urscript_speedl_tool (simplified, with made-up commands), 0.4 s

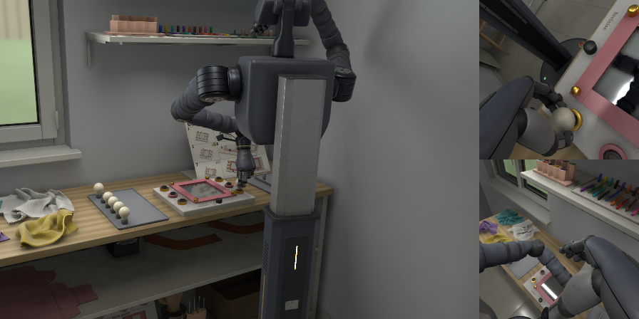R 102 45 1818, -26 87 -42, -85 0 52, 96, tips 15 -12 123, 21 106 124, 4 106 125, -13 107 122, -28 104 102. L 33 666 1921, -5 97 24, -21 -25 95, 31, tips 15 -23 124, 24 -70 125, 6 -69 125, -10 -43 56, -22 -42 51. Base. Camera 1503, 1 28 96, 100 -5 0

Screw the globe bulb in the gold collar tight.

right: speedl(in_tool([0.000, 0.000, 0.000, 0.00, 0.00, 0.00]), a=5)
right: rq_move(0)
right: set_thumb([0.000, 0.000, 0.000])
right: set_index([0.000, 0.000, 0.000])
right: set_middle([0.000, 0.000, 0.000])
right: set_ring([0.000, 0.000, 0.000])
right: set_little([0.000, 0.000, 0.000])
left: speedl(in_tool([0.001, 0.000, 0.002, 0.01, -0.35, 1.42]), a=5)
left: rq_move(209)
left: set_thumb([0.003, 0.026, 0.007])
left: set_index([0.002, -0.009, 0.002])
left: set_middle([0.000, -0.015, 0.005])
left: set_ring([0.000, 0.000, 0.000])
left: set_little([0.000, 0.000, 0.000])
set_base([0.000, 0.000, 0.000])
